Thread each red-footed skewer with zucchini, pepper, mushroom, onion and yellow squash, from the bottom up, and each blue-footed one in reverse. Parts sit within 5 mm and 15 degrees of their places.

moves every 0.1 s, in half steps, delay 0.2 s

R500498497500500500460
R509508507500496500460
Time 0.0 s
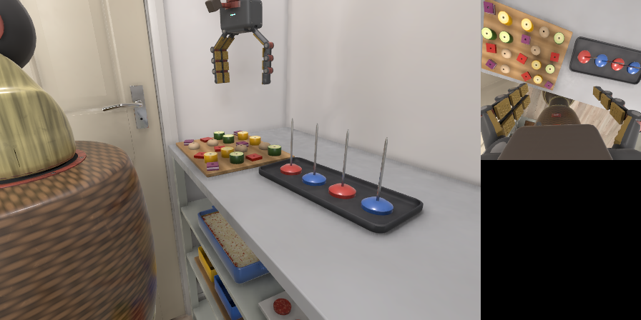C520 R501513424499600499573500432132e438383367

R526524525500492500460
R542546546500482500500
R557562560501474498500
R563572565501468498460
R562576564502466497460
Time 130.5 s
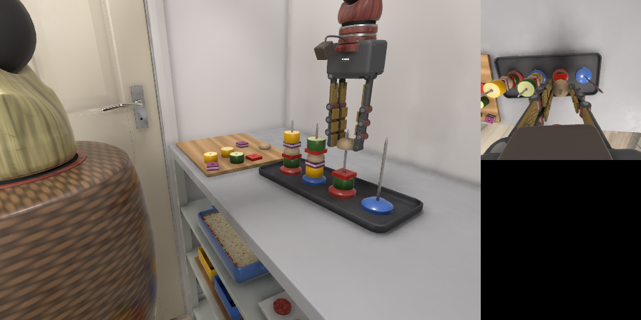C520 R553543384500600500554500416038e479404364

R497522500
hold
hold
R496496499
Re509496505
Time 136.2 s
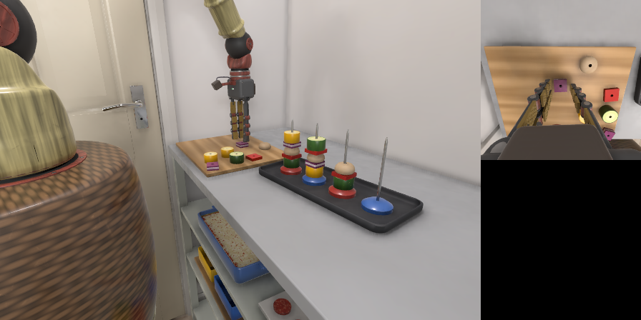C520 R500559473500600500547500412041e458414411

hold
hold
R500496497501498498494
hold
hold
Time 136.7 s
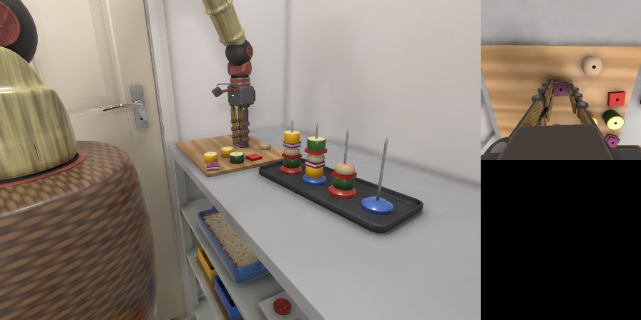C520 R500563473500600500548500412031e459417413

R500496497500500500506
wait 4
R500494497
hold
hold
hold
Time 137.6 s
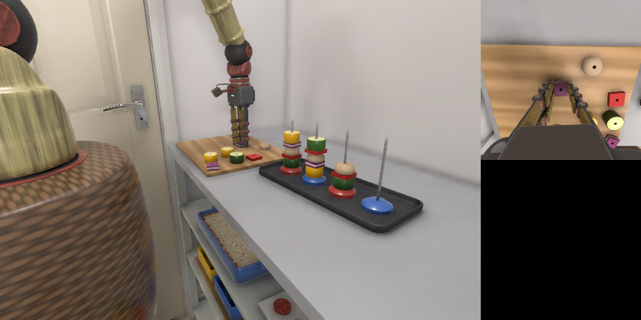C520 R500562473500600500548500412030e459417413

R501470496
R502440491
R514412473
R527408450
R541410433
R548422420499498502500
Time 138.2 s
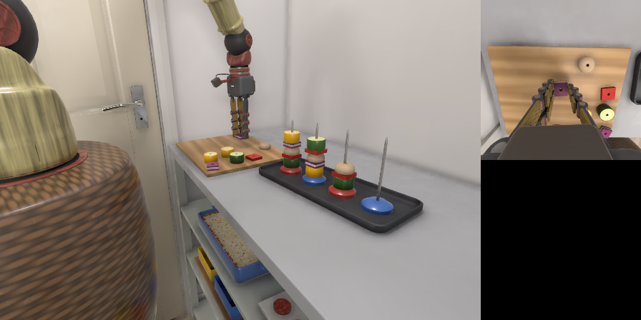C520 R501551470501600500548500412030e456408404

R551432413
R552436411
R554442410498498499500
R554446405498496499500
R555456401
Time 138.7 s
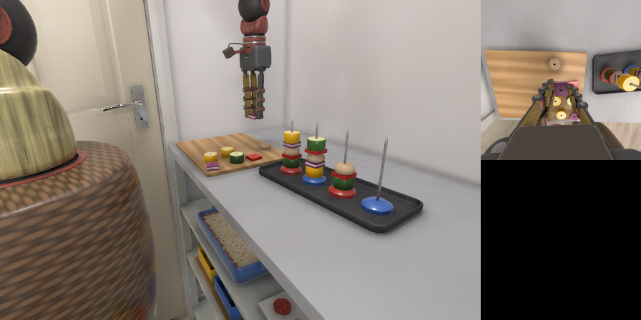C520 R512534452500600501549501413030e456399391

R559464399497498500500
R561478398497498500500
R562488396
R560496395498498499500
R560498395498498499500
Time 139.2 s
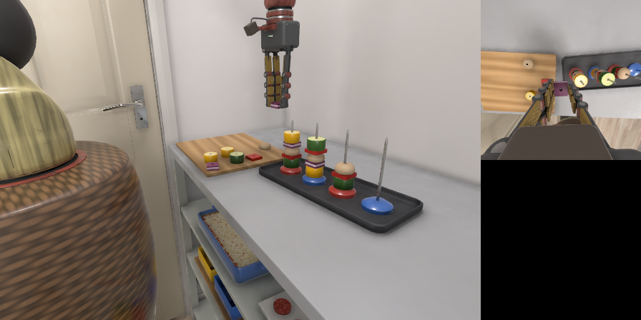C520 R528524426500600501551501414030e458393375

R560498395498496499500
R560498395
R561502398
R558506401498498499500
R547510415
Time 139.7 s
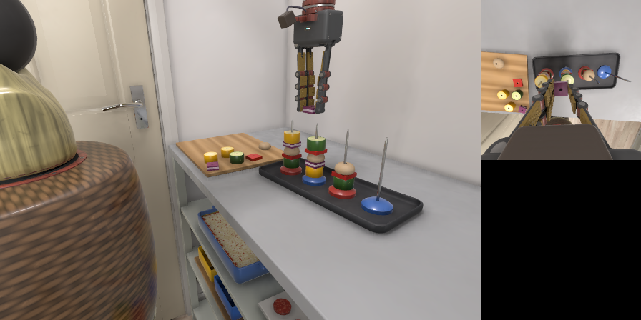C520 R543524400500600501553501415030e465394365

R535510436
R517504465
R504500488
hold
R496498502498500499500
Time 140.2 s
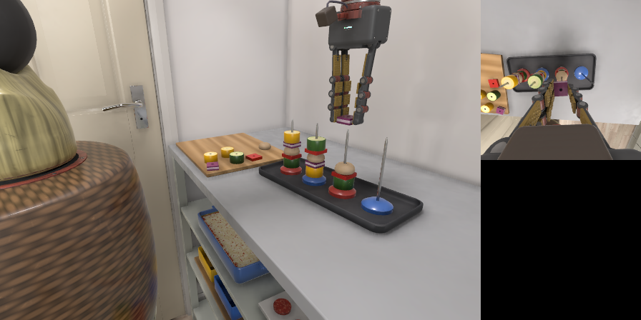C520 R553526383500600501554501416030e469396361

hold
Re513500506
hold
hold
hold
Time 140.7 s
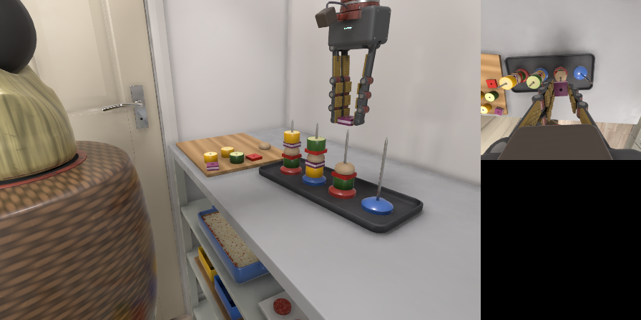C520 R553526384500600500554500416030e470395361

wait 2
R496496502
R495496503
hold
R496496499
hold
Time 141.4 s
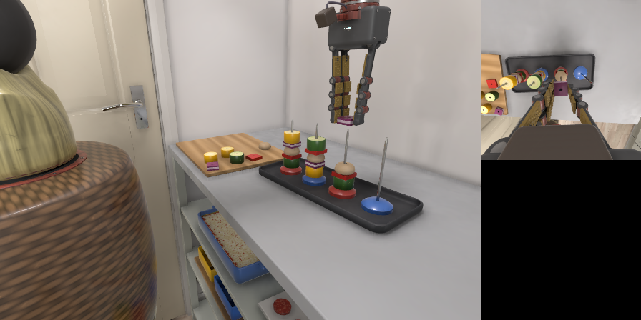C520 R552526384500600500554500416030e470395361

hold
R498504499
R498512499
R498518499
R497520500
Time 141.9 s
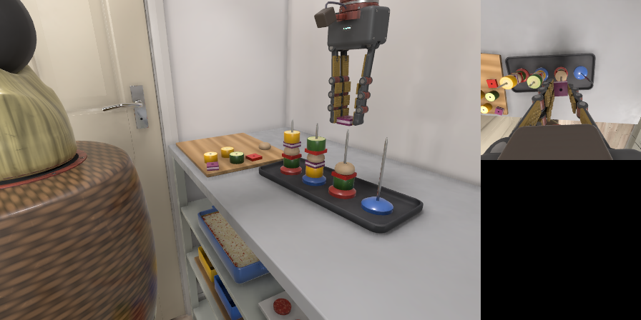C520 R552527384500600500554500416030e470396361

R496528499
R496538499
R497554500
R497566500500500500512
R497560500
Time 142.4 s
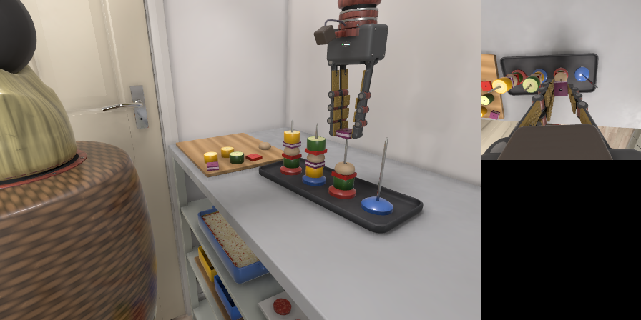C520 R552534384500600500554500416030e473398362

R497542500
R496518499
hold
hold
hold
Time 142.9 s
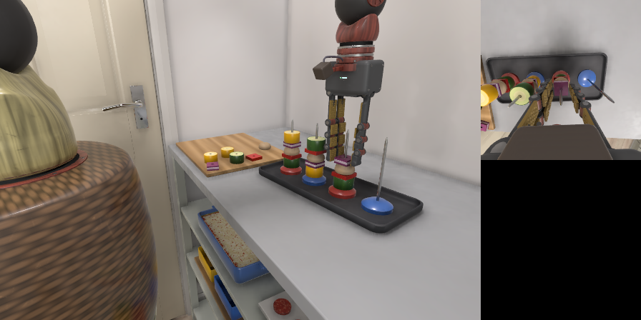C520 R552547384500600500554500416042e479404364

hold
hold
hold
hold
R497470500
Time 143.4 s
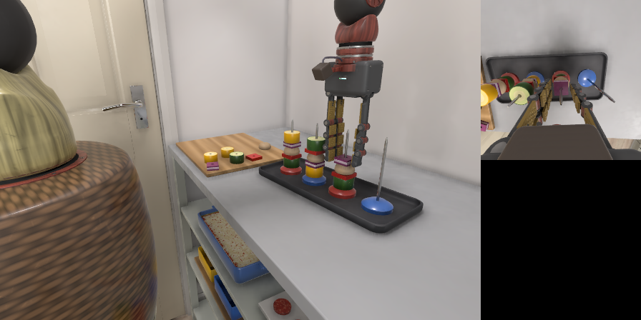C520 R552547384500600500554500416042e479404364

R497438500
R495404503500498500500
R485394509500496500507
R464404533500490500500
R440430557499486502500
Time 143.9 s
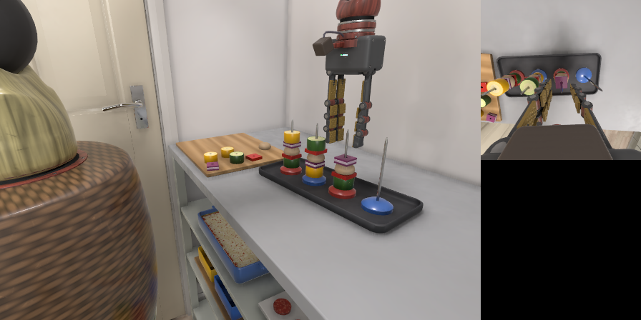C520 R552531385501600500555500417042e471397362

R422462576499484502500
R419482584500482500500
R414496583502482501500
R414498583502482501500
R414504583502482501500
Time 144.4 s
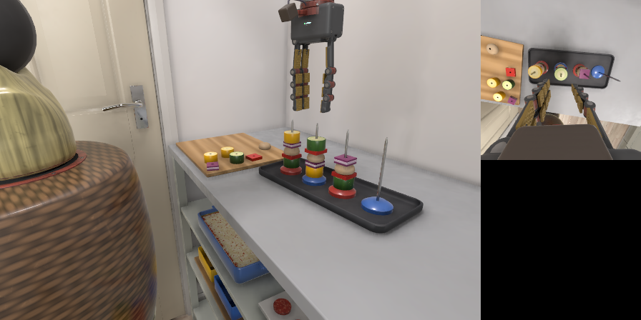C520 R536522400501600500565499424049e459391365

R416512584502482501500
R416528581500482503500
R420540579502480501500
R423550574502480501500
R426558571502482501500
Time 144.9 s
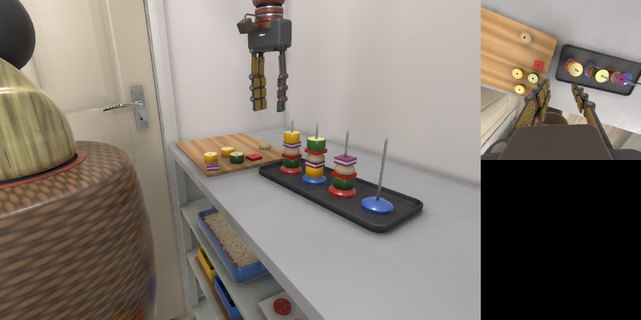C520 R514527423501600499577499436049e450390374

R428564568502482501500
R431566568502482501500
R432568566502482501500
R436570562503484502500e509536569
R450566547504490501500e510536561
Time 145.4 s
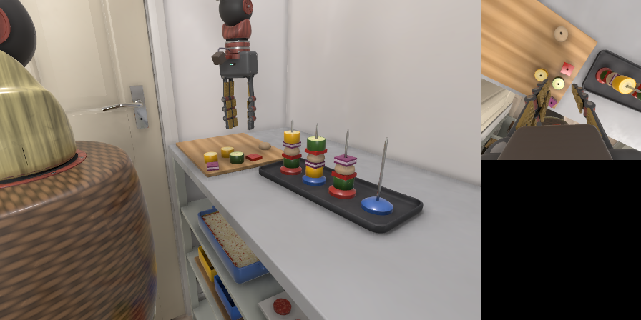C520 R496543441501600499586499449049e450396387

R465554531503494500500e510532549
R482532514e509524530
R495510503e507512513
Re506506505
hold
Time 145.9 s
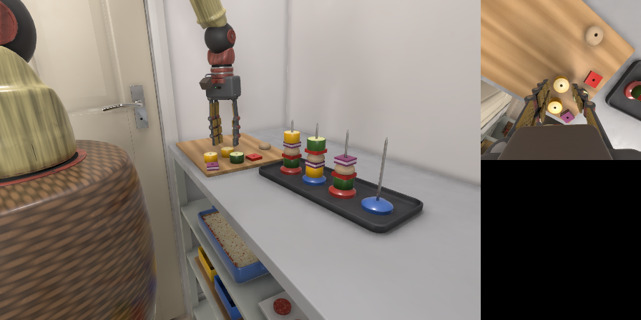C520 R488554449501600499589499454049e451401397

hold
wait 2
R502498497
R504498495
hold
hold
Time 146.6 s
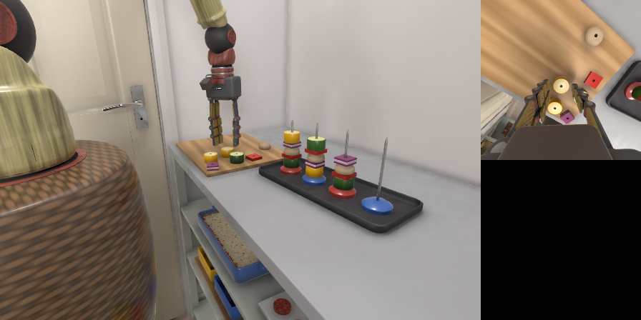C520 R489554449500600500589500454049e451402397

hold
R498512496
R498526496500500500486
R498536496
R500532497
R498518496
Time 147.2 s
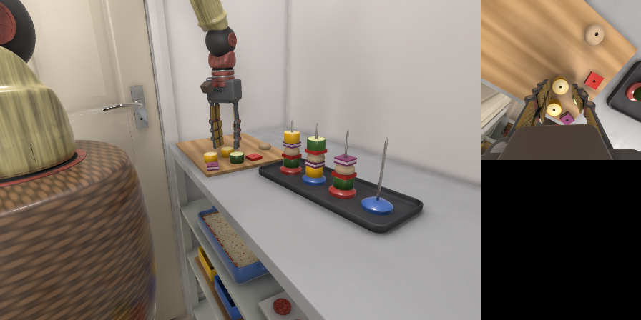C520 R489557449500600500589500454049e452403398

hold
R500496497
R500496497502500501494
hold
hold
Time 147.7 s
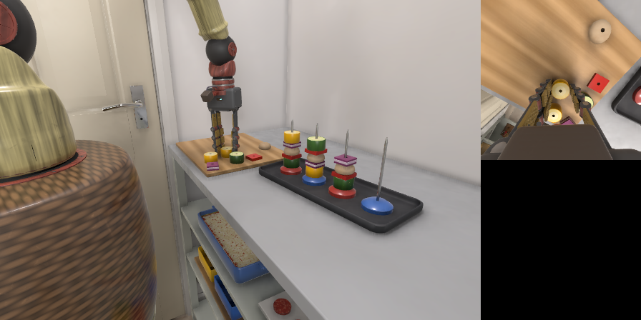C520 R488562448500600500589500454038e454406400

hold
hold
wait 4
R501468496
R503438492
R519408479500504500500
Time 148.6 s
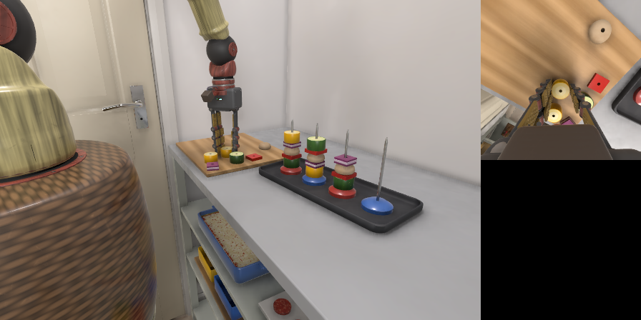C520 R488561448500600500589500454038e453405399

R533402462500508500500
R551402448500514500500
R560412438497518500500
R566422432497520500500
R569428429497520500500
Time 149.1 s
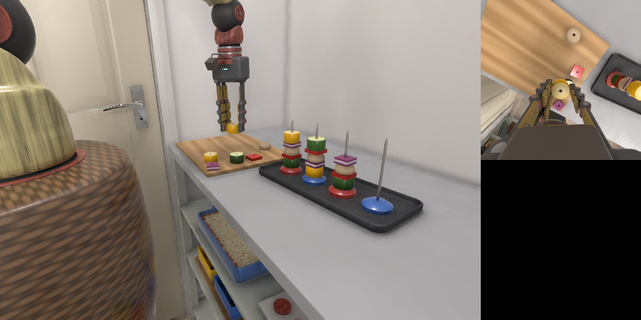C520 R495540441500600501586501448038e449395387

R572438425498520499500
R579448420498520499500
R583466415498520499500
R587480413498520499500
R585492412498520499500
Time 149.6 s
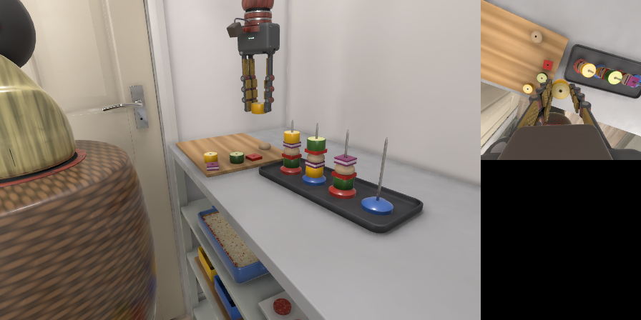C520 R516524421500600501574501433038e450389372

R585496412498520499500
R585498412498520499500
R584500411498520499500
R585502412498520499500
R583504415498518499500
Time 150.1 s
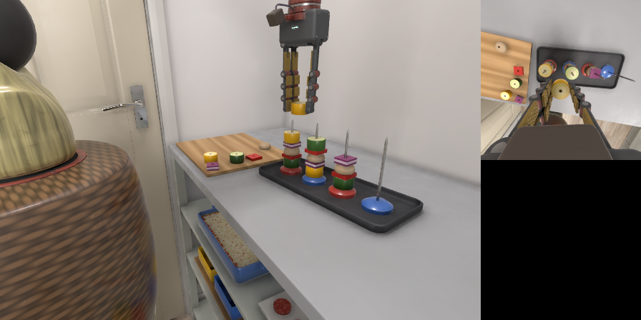C520 R535523401499600501563501422038e457390367

R570508428498512499500
R552510444498508499500
R526506467
hold
hold
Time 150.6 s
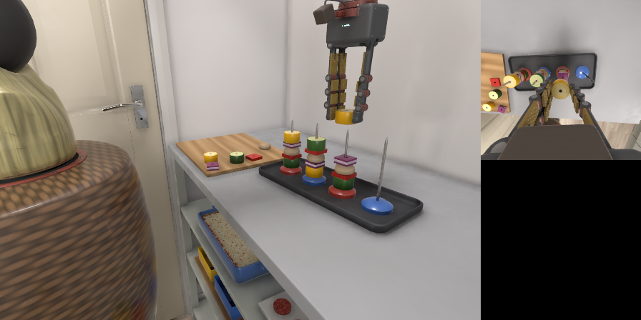C520 R553526383499600501554501416038e470395361

R496498502
hold
hold
hold
hold
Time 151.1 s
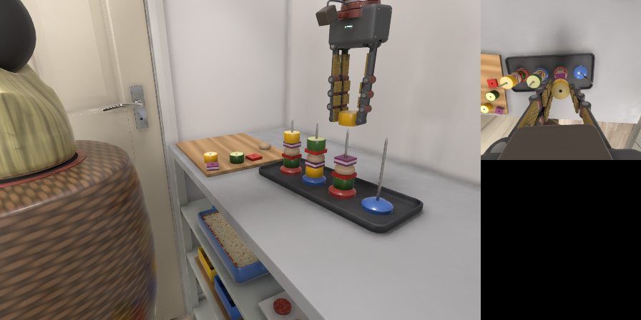C520 R553526383500600500554500416038e470395361

R494496501
hold
hold
hold
R499506502
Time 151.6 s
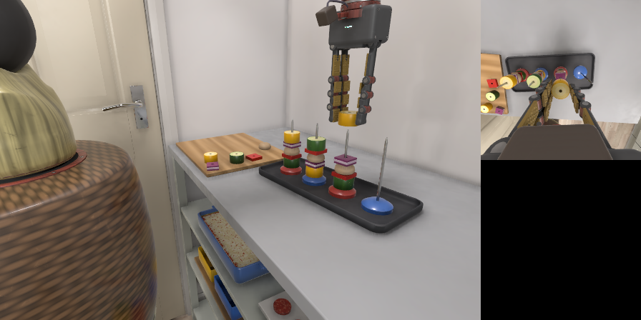C520 R552526383500600500554501416038e470395361

R499516502
R497524500
R497526500
R496542499
R496558499498500499512
R497560500
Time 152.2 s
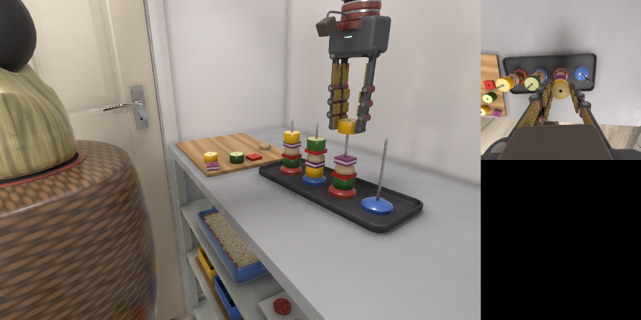C520 R553531384500600500554501416038e473398362

R499548502
R497524500501500498500
hold
hold
R496496499
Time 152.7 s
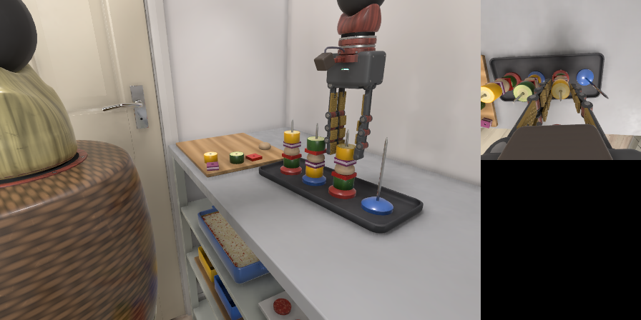C520 R553544384500600500554500416049e478402363

hold
hold
hold
hold
hold
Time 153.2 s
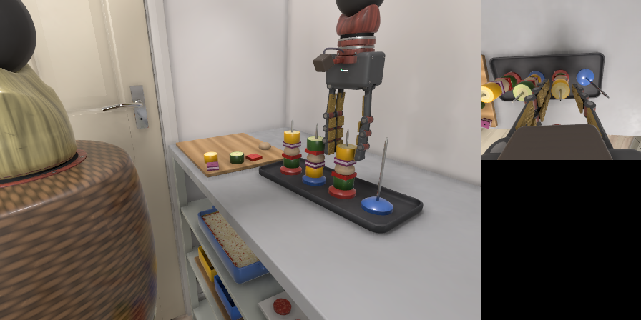C520 R553544384500600500554500416050e478402363

hold
hold
R496496499
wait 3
R497468500
R496440502
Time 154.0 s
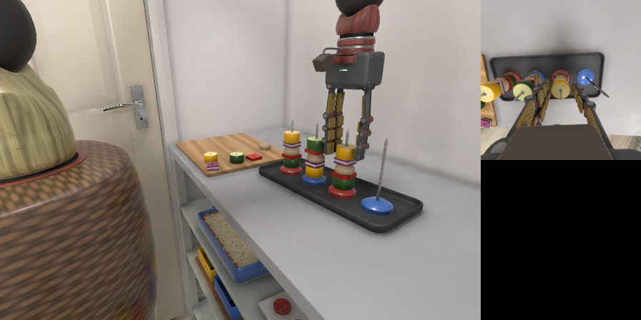C520 R552543383500600500554500416050e478402363

R488410509500498500500
R472404516500496500500
R449418536500494500500
R422446550500492500500
R406474564499490502500
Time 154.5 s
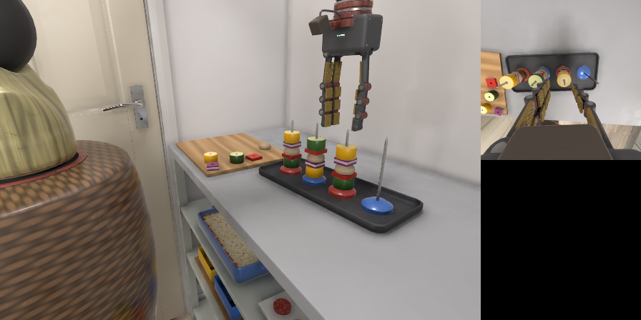C520 R547525387501600500556500417050e466393362

R404488567500490500500
R404500567502492501500
R404502564502492501500
R404510564500492503500
R405520565500490503500
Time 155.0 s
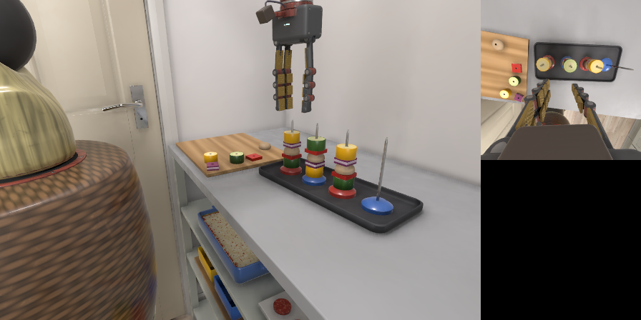C520 R524522403501600500562499421050e451388365

R408536562502490501500
R412544560502490501500
R413552559502492501500
R415556555503492502500
R418558555503492502500
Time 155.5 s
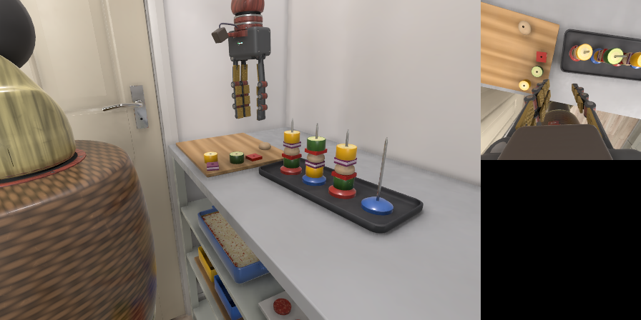C520 R502531419501600499568499427050e444388371

R419560554502490501500
R419564554502490501500
R423566549502492501500
R442562538
R460550525
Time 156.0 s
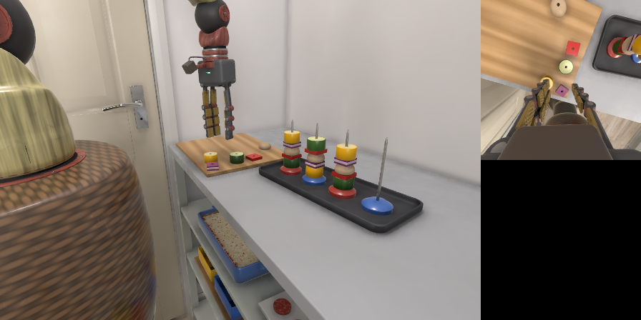C520 R482547433501600499573499432050e443394384

R481530511
hold
hold
hold
hold
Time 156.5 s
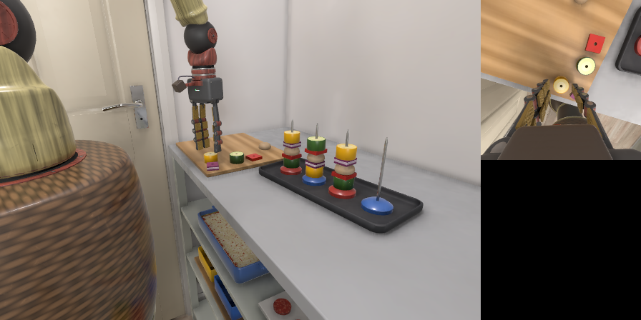C520 R477554437501600500574499432050e444397389

hold
hold
R502498497
hold
hold
R501498496
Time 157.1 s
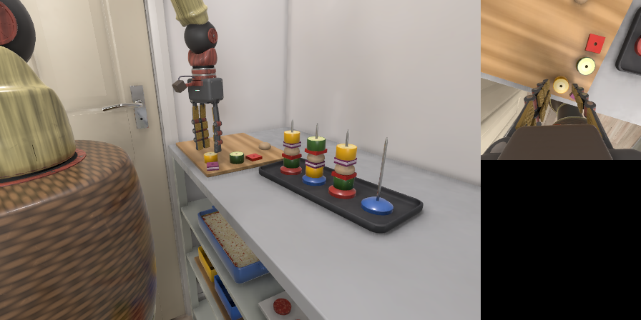C520 R477554437500600500574500432050e444397389

hold
R500498497
R500504497
R500518497
R498530496500500500485
R500534497
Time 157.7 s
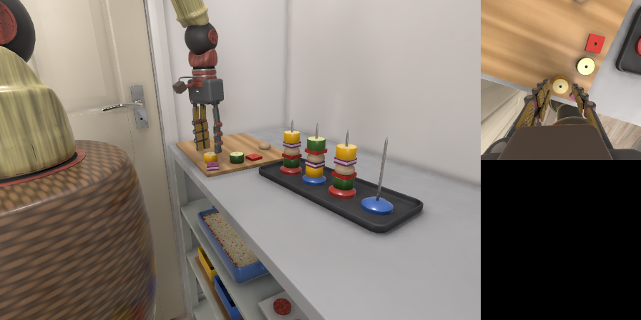C520 R477556437500600500574500432050e445398391

R500524497
R500510497
hold
hold
hold
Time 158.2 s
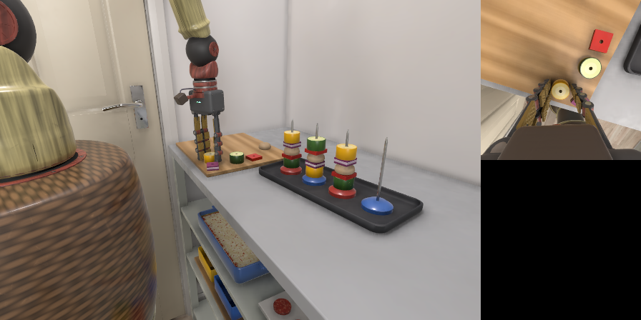C520 R477562437500600500574500432038e447401394

R500498497502498501495
hold
R500498497500500500500
hold
hold
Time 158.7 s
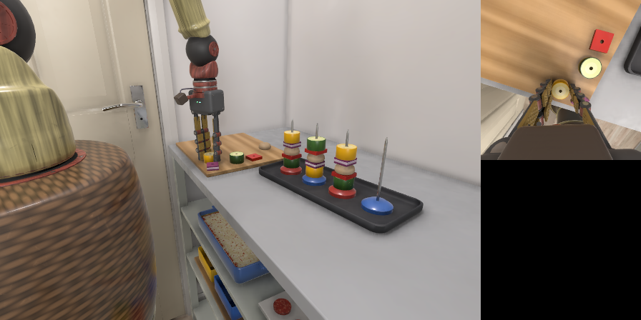C520 R477562437500600500574500433038e447401394

R501468496
R506438492
R529414477502502501500
R550412456500504500500
R573422440500506500500
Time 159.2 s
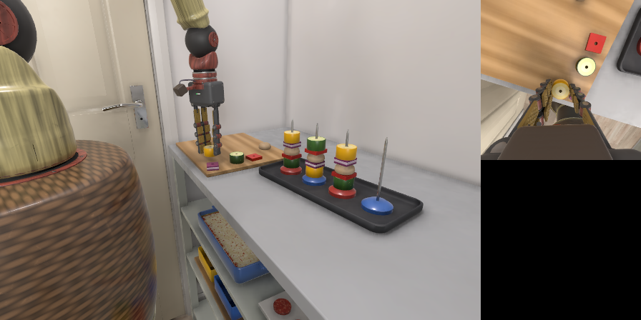C520 R479552435500600500574500433038e444396387

R585434432498508499500
R590446428497508500500
R593450428498508499500
R591452427498510499500
R591452424498510499500
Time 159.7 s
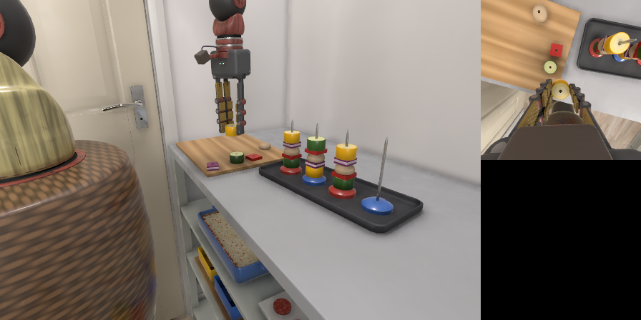C520 R499536419499600501570501428038e445389372

R591454424497510498500
R592458422497508498500
R594464424497508498500
R595470422498508499500
R596480423498510499500
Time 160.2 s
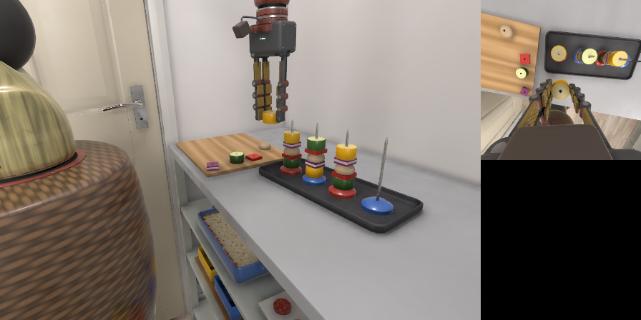C520 R519527402500600501564501423038e449388365

R598488422498510499500
R596496420498510499500
R596498420498508499500
R596500420497508498500
R594504424497508498500
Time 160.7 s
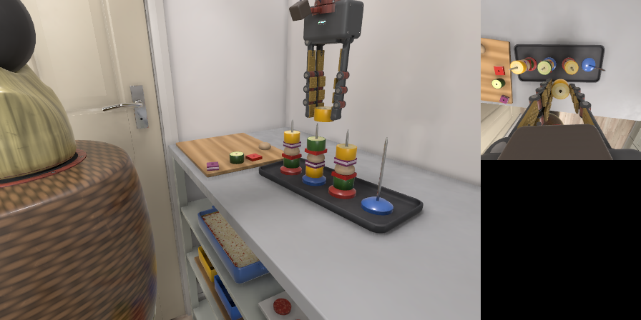C520 R546523381499600501557502418038e464392359

R579510435
R560510450
R531506474
R509500489
hold
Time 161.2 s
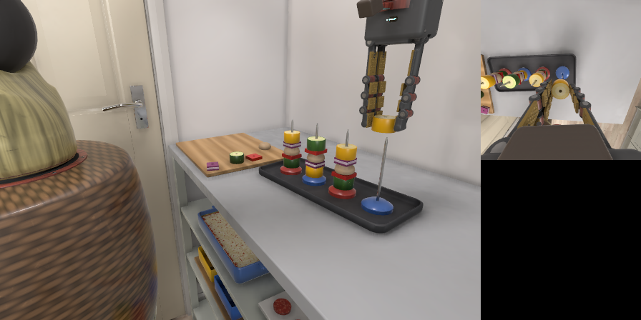C520 R564526367499600500554501416038e476399355

hold
hold
hold
hold
R496496502
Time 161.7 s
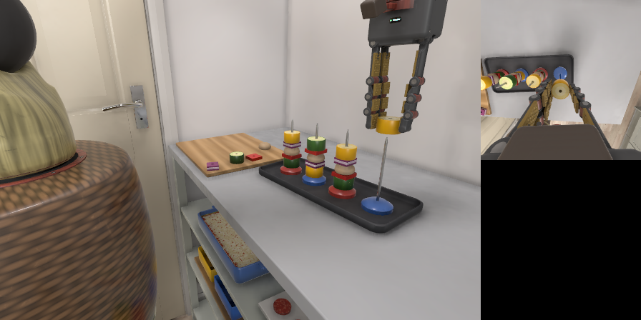C520 R564526367500600500554500416038e476399355

hold
hold
hold
hold
R497506500
R496514499
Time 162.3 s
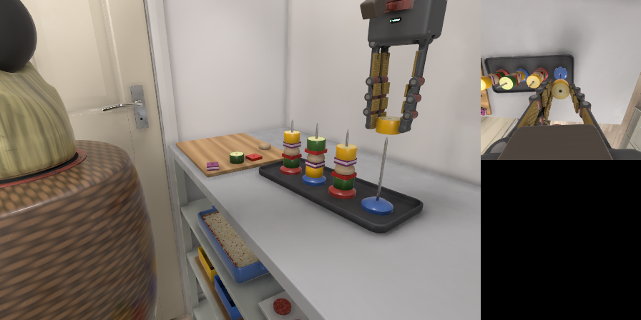C520 R564526367500600500554500416038e476399355

R496520499
R497520500
R497532500
R497548500
R496570499
